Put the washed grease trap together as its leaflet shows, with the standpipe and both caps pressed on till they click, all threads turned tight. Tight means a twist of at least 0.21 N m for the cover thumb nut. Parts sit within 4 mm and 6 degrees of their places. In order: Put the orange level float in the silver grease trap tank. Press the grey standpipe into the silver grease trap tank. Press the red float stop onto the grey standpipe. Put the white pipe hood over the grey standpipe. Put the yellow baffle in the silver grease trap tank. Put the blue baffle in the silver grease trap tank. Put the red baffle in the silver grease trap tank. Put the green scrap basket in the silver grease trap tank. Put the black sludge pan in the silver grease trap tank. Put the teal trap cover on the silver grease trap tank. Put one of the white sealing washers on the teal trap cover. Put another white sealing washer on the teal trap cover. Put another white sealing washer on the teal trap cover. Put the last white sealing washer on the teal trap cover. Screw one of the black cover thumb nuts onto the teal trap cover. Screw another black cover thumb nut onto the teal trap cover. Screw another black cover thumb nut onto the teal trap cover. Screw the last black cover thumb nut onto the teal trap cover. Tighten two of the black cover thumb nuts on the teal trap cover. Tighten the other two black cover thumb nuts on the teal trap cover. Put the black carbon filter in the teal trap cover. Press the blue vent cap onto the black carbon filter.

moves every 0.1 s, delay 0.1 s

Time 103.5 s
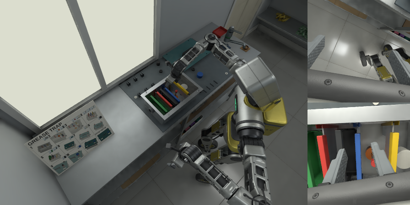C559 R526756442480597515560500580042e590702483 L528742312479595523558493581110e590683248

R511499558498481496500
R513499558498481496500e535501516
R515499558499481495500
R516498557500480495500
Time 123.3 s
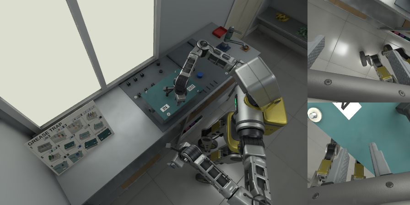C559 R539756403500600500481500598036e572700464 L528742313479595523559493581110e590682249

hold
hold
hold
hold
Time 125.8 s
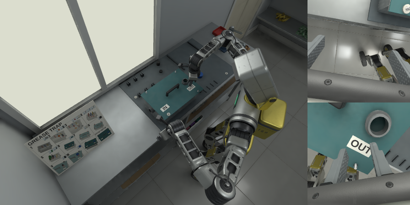C559 R562750438500600500508500600043e613699486 L518742344487595528579493562110e559682266

R539519550
R541520549e563511516
R544521546
R545521544500499500500
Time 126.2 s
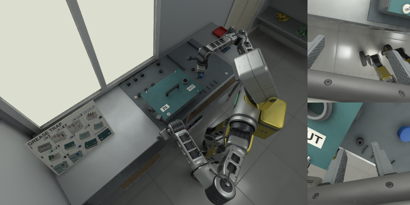C559 R579758460500600500508500600043e638704495 L518742344487595528578493562110e559682266

R547521542
R549521540
R551521537
R553521535
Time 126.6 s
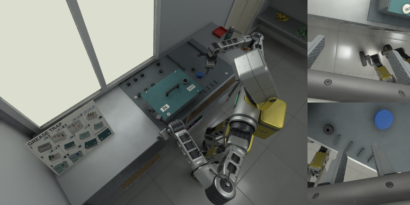C559 R600767478500600499507501600043e667709494 L518742344487595528579493562110e559682266

R555521532
R556521530
R557520527e547502467 Le500500499
R558520525501499500500e541502465
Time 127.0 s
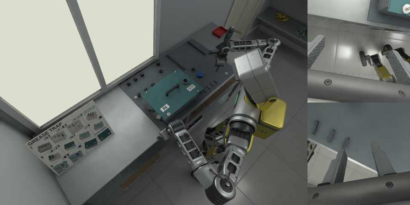C559 R624776491500600499508501600043e692711483 L518742344487595528579493562110e559682266

R556522521e534499466
R553524517e526498470
R542531513e516498482
R531536509e507499493
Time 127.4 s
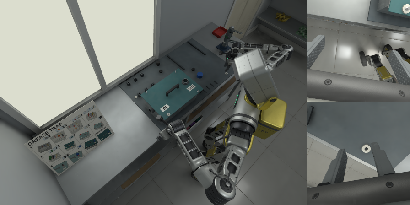C559 R647787500499600500507500600043e707711468 L518742344487595528579493562110e559682266

R517525505e501500499
R506509502e500500501
Re499501499
R499500500
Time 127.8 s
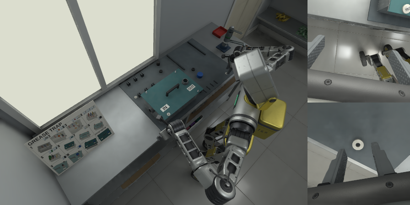C559 R653795502500600500507500600043e709710466 L518742344487595528578493562110e559683266

hold
hold
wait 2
R499500499
hold
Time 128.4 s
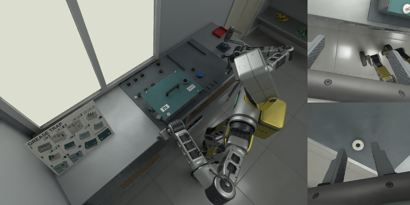C559 R653795502500600500507500600043e709711466 L518742344487595528579493562110e559683266

hold
hold
R501513499
R502524498
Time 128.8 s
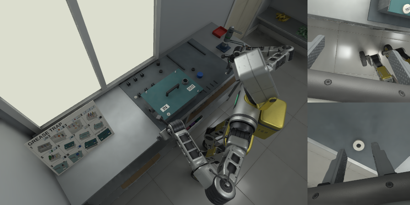C559 R653796501500600500507500600043e709711466 L518742344487595528578493562110e559683266

R501519499
R500507500
hold
R500500500
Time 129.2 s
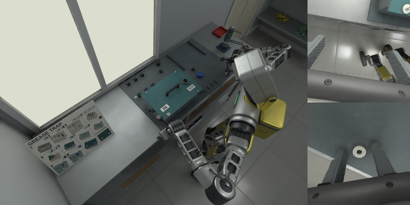C559 R653802501500600500507500600043e707711469 L518742344487595528578493562110e559683266

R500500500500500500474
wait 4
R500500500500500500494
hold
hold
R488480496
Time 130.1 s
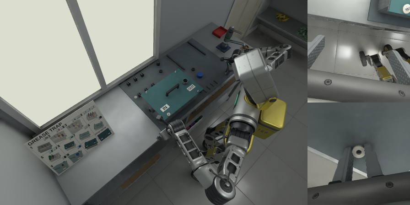C559 R653802501500600500507500600021e707711469 L518742344487595528578493562110e559683266

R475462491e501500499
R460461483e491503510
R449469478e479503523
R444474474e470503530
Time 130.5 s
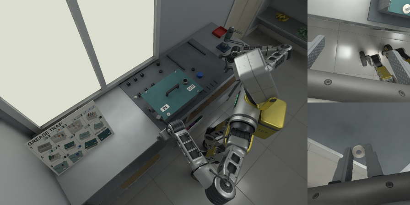C559 R644790497500600500507500600021e706711470 L518742344487595528579493562110e559682266

R445474471e465503531
R448474468e460500531
R450474465e454498530
R452474462
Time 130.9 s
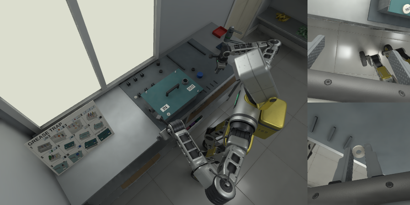C559 R620779485500600500507500600021e691712483 L518742344487595528578493562110e559682266

R454473460
R457473457
R459474454
R462474451e434483508
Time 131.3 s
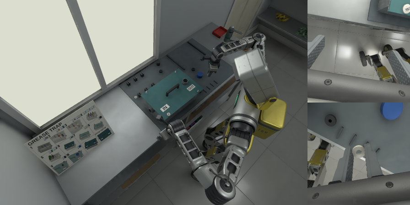C559 R600767467500600501507499600021e667709494 L518742344487595528578493562110e559682266

R465475450e434480501
R468475450
R472478451
R476484453
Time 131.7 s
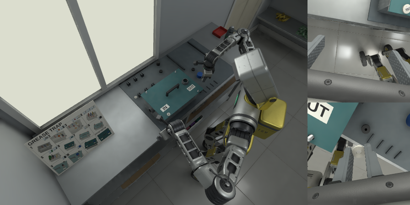C559 R585756446500600501507499600021e638701495 L518742344487595528578493562110e559682266

R480491457
R488496473
R496499490
hold
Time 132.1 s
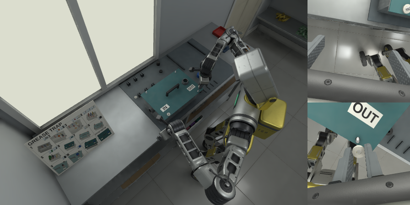C559 R576751429500600501507499600021e618696488 L517742344487595528578493562110e559682266

hold
hold
hold
hold
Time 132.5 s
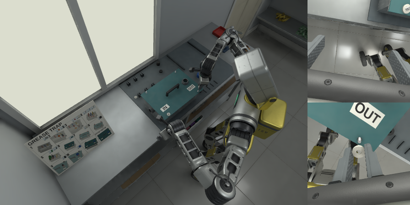C559 R576751429500600500507500600021e618696488 L518742344487595528578493562110e559682266

hold
hold
R500501501
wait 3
R500508500e500500500
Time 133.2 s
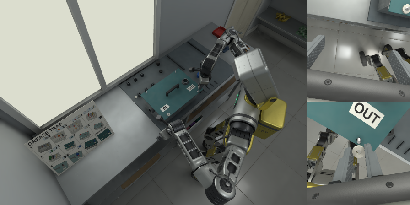C559 R576752429500600500507500600021e618697488 L518742344487595528578493562110e559682266

R500516500
R500518500
R500516500
R500514500
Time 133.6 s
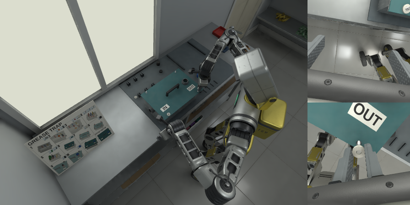C559 R576757429500600500507500600021e618698488 L518742344487595528578493562110e559682266

R501512500
R501507500
hold
R500500500
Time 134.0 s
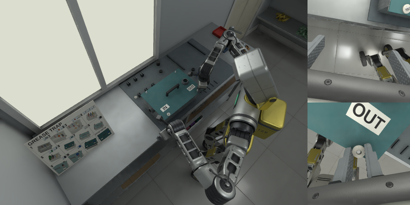C559 R577762429500600500507500600021e617701488 L518742344487595528578493562110e559682266

hold
R500501500
R500504500
R500506500
R500505500
R500503500500500500515
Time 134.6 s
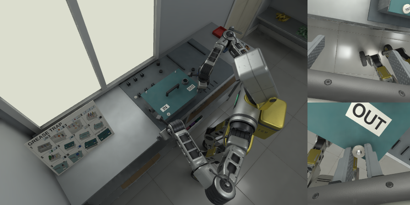C559 R577763429500600500507500600021e617702488 L518742344487595528578493562110e559682266

hold
hold
hold
R500498501
R500485500
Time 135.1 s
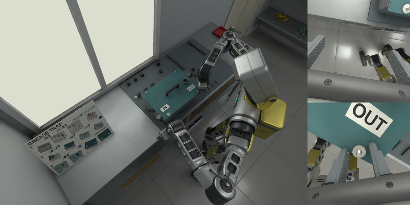C559 R577764429500600500507500600036e617702488 L518742344487595528578493562110e559682266

R500473500
R500479500
hold
hold
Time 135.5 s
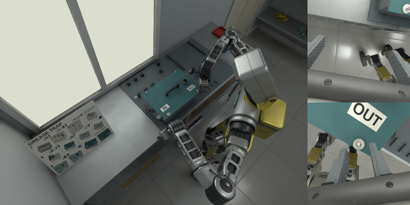C559 R577756429500600500507500600036e618699488 L518742344487595528578493562110e559682266

hold
B500500501
B500500506
B500500515
B500500526
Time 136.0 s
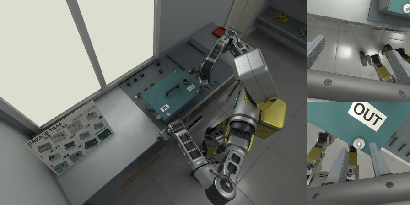C559 R576756429500600500506500600036e617699488 L518742344486595528578493562110e560682265

R499500499 L500500499 B500500537
B500500547
L500500499 B500500556
B500500563
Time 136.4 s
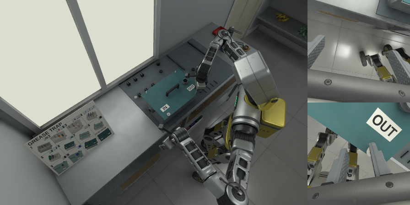C559 R570756422500600500496500600036e604699485 L521742331484595526571493570110e571683258

B500500570
L501500499 B500500574
R500499499500499500500 B500500577
B500500579
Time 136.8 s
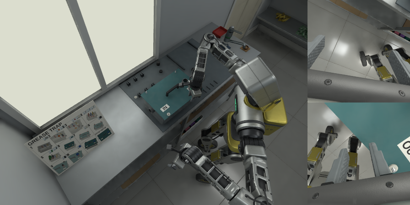C559 R560756407500600500475500597036e580699476 L531742308479595523555493583110e595683246

R500500500 B500500579
B500500577
B500500574
B500500569
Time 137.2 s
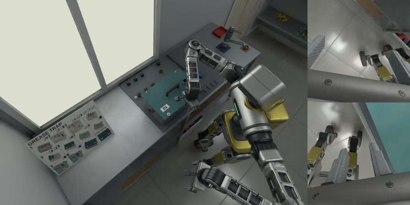C559 R552756388500600500452500588036e556699460 L547742285474595517534493594110e624683240

B500500563
B500500556
L499500501 B500500547
B500500537
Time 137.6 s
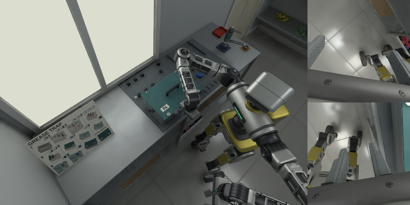C559 R550756371500600500436500577036e539699443 L565742269471595512515493599110e649683240

R500500501 B500500527
R500500501500501500500 B500500516
R500500501 L499500500
hold
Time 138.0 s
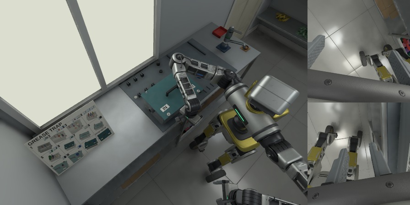C559 R550756364500600500430500571036e533699434 L573742263470595509507493600110e660683242

hold
hold
hold
R488489510500501500500
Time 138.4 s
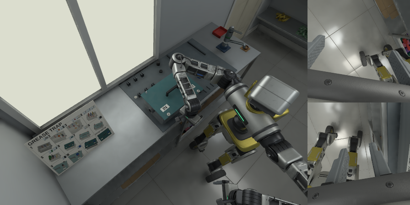C559 R550756364500600500430500572036e533699434 L573742264470595509507493600110e659682242

R475480522499503501507
R462482534499504501500
R454489541499505501500
R450492543499505501500
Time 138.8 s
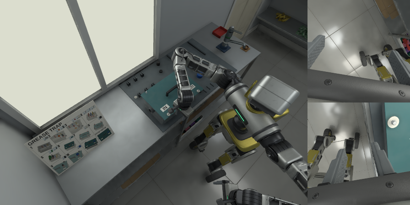C559 R537750375499600499434500575043e537698445 L573742264470595509507493600110e659683242

R450492544499505502500
R450492544500505502500e518502525
R450492544500505502500
R450493543499506502500
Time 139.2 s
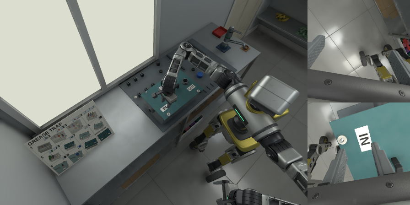C559 R516746394497600497439500580043e546701460 L573742264470595509507493600110e659683242

R450495543499506502500
R449499544499505502500
R449505544500505502500
R451514542500505502500e495501495
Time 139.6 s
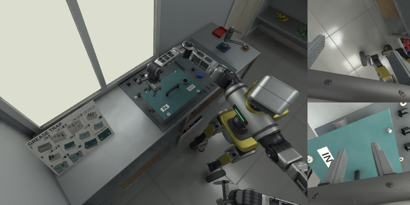C559 R494745413495600496446501584043e549703464 L573742263470595509507493600110e659683242

R453523539500505502500e493502492
R457534536500505503500
R462544531500504502500
R470553524500503502500
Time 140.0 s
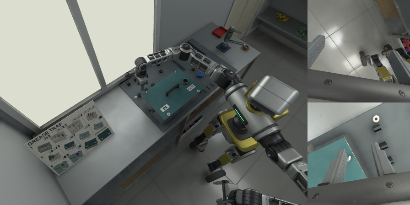C559 R475756430492600495453501588043e546704461 L573742264470595509507493600110e659683242

R477559517500502502500
R484559511
R489555506500501501500
R494549502e494517486
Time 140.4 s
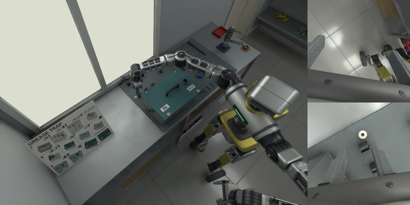C559 R466781438491600495455500589043e542713454 L573742264470595509507493600110e659683242

R497541500
R499525500
R500510499
hold
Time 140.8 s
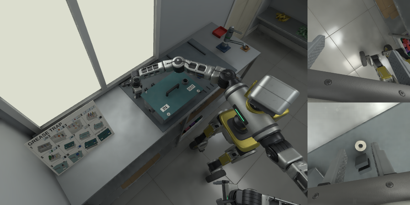C559 R465795438491599495455500589043e539720449 L573742263470595509507493600110e659682242

R500500499
hold
hold
R499514501
R498525501
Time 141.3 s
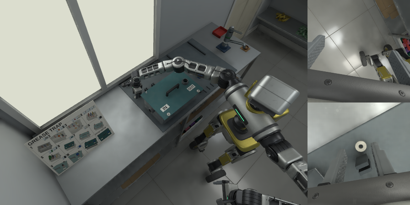C559 R465795438491599495455500589043e539720449 L573742264470595509507493600110e659682242

R498520501
R499508500
hold
hold
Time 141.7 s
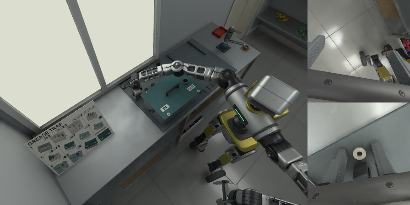C559 R465802438491599495455500589043e538725445 L573742263470595509507493600110e659682242

R500501500500500500474
hold
hold
hold
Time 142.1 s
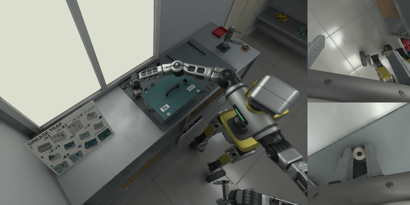C559 R465802438490599495455500589021e538725445 L573742263470595509507493600110e659682242

hold
R500501500500500500494
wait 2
R500477500
R501452499
R504437498
R507435496e510470520
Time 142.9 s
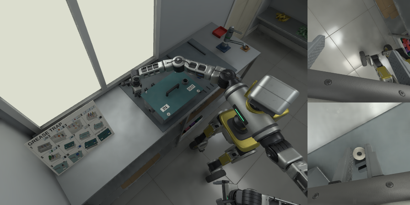C559 R465789438490599495455500589021e539719450 L573742264470595509507493600110e659682242

R512436492e510472519
R519440487e513476518
R527450481
R534463477
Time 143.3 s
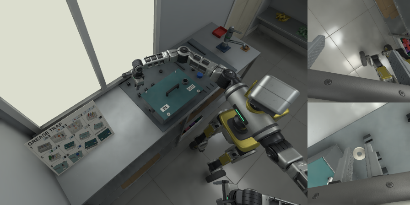C559 R471762434490599495455500589021e544708458 L573742264470595509507493600110e659682242

R534477476
R531489478
R519496486
R507499494
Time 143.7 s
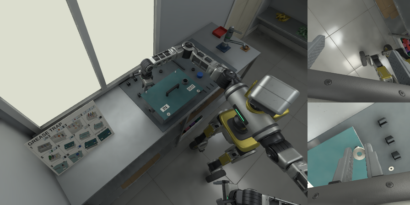C559 R485753424490599496455499589021e551705465 L573742263470595509507493600110e659682242

hold
R500501499
hold
hold
R501505502
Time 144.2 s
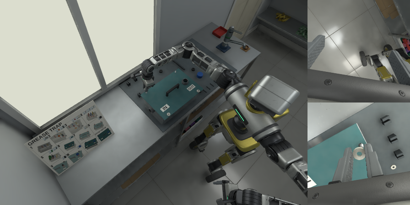C559 R486753424490599495455500589021e551705466 L573742263470595509507493600110e659682242

R501510504
R501514503
R500515501
R500514500
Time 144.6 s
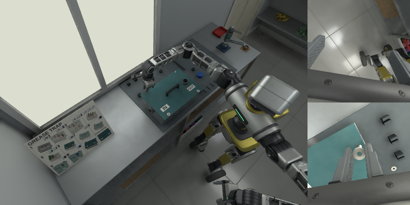C559 R486758425491599495455500589021e552706466 L573742264470595509507493600110e659682242

R500512500
R500507500
hold
hold
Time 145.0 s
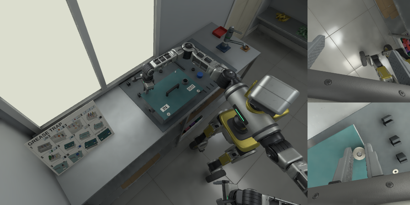C559 R486762425490599495455500589021e552707467 L573742263470595509507493600110e659682242

hold
R500503500
R500506500
R500506500
R500503500500500500514
hold
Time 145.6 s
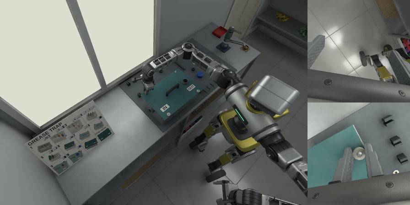C559 R486764425491599495455500589021e552708467 L573742264470595509507493600110e659682242

hold
hold
R500497502500499500500
R498481509500493500500
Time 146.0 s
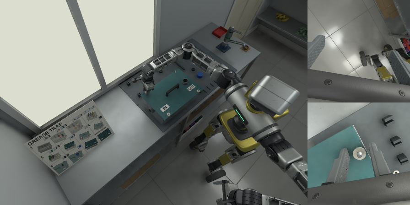C559 R486764425491599495455500589035e552708467 L573742263470595509507493600110e659682242

R497467518499486501507
R497478530499475501500
R499501540499465501500
R503519544498460501500
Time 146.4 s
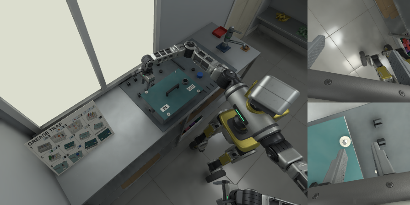C559 R485755434491599492432500573042e554707469 L573742263470595509507493600110e659682242

R508527543498458502500
R516530540498457502500
R522531536498456501500
R529531533498456501500
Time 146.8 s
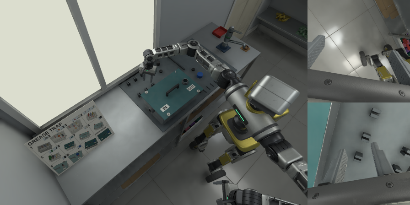C559 R490767452497599484402500520042e561710475 L573742264470595509507493600110e659682242

R535532530498456500500
R539532525498458500500
R541534520498461499500
R535540514498468499500
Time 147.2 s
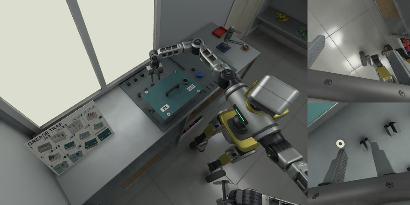C559 R505781464508598483409500458042e570711480 L573742264470595509507493600110e659682242

R527542509499477499500
R515528505500488500500
R506510502500496500500
R501501500
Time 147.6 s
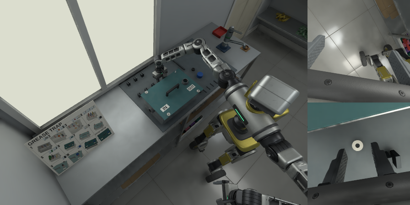C559 R515795468514598484425500434042e573711481 L573742264470595509507493600110e659682242

hold
hold
R502513499
R504525497
R504520498
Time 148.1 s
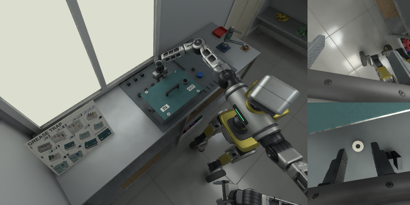C559 R516797468514598484425500434042e573712481 L573742263470595509507493600110e659682242

R501508499
hold
hold
R500500500500500500475
